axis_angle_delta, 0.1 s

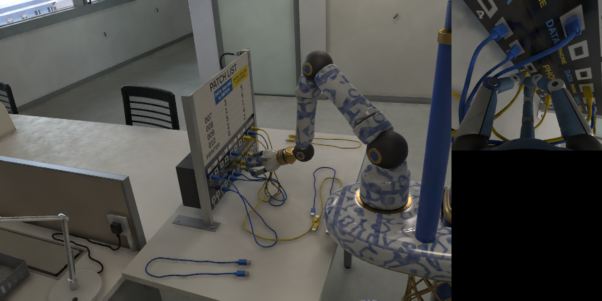R 577 -175 96, 91 -6 -40, 14 -88 45, 3, tips 0 -12 146, 2 1 141, -11 10 147. Base. Camera -5 1121 938, 41 -78 -47, -91 -40 -12

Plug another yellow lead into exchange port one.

position: 0.1 -0.1 0.0; gripper: 1.4; thumb: 0.0 2.1 -1.3; index: -1.6 -1.0 -1.4; middle: 2.7 -2.0 -2.2
base: 0.0 0.0 0.0
